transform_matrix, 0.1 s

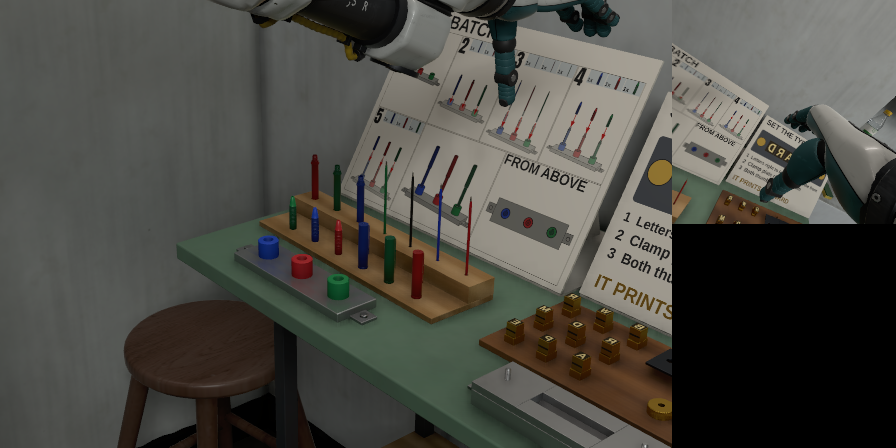R 486 -659 317, 47 -12 -88, 80 -36 48, 96, tips 15 -12 123, 21 106 124, 4 106 125, -13 107 122, -28 104 102. Base. Camera -508 -932 579, 82 41 -40, 45 -89 0
matrix: 0.375 0.802 0.465 0.486 0.925 -0.360 -0.124 -0.659 0.068 0.477 -0.876 0.317; gripper: 0.096; thumb: 0.015 -0.012 0.123; index: 0.021 0.106 0.124; middle: 0.004 0.106 0.125; ring: -0.013 0.107 0.122; little: -0.028 0.104 0.102
base: 0.000 0.000 0.000

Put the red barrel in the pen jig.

matrix: 0.479 0.771 0.421 0.482 0.876 -0.449 -0.175 -0.656 0.054 0.453 -0.890 0.302
